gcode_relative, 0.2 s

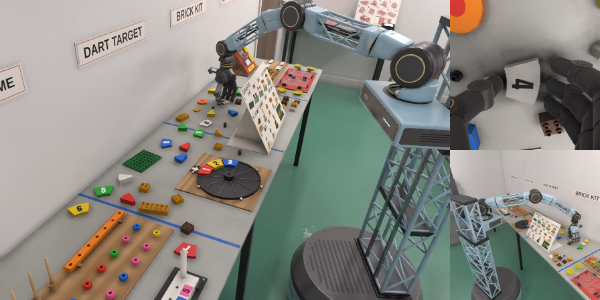R 686 -639 18, 0 0 -100, -53 -85 0, 55, tips 0 -41 176, 30 39 178, 0 38 178, -30 39 178. Base. Camera 706 1174 826, -2 -85 -53, -100 -1 6

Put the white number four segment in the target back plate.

G91 G1 X0.0 Y0.0 Z0.0 A0.0 B0.0 C0.0 S56.7
